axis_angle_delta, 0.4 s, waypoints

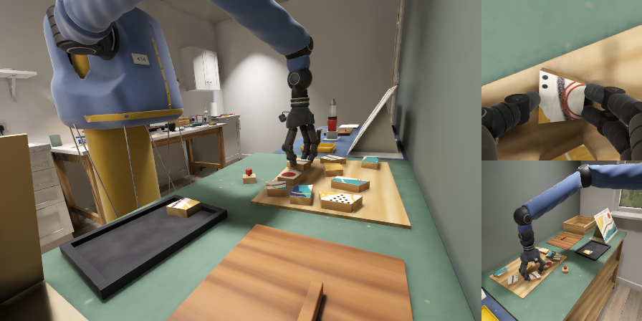R 789 -10 42, 0 0 -100, 46 89 0, 52, tips 0 -38 177, 15 37 178, -15 36 178. Camera 929 -769 242, -43 87 -25, 90 42 -7

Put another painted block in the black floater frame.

position: 0.0 -0.1 1.8; gripper: 3.8; thumb: 0.0 1.0 -0.2; index: 0.0 -0.8 -0.1; middle: 0.0 -0.7 -0.1
